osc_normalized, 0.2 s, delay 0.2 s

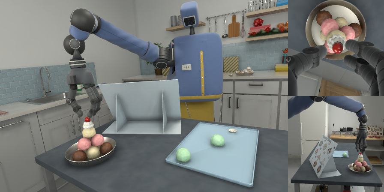R 839 -449 186, 1 0 -100, 0 100 0, 30, tips 0 -27 177, 15 25 178, -15 25 178. Camera 1425 -33 371, -94 -26 -20, -25 96 -9

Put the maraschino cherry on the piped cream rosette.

[-0.113, 0.001, 0.167, 0.004, -0.198, 0.001, 0.21, 0.000, 0.000, 0.000, 0.000, 0.000, 0.000, 0.000, 0.000, 0.000]
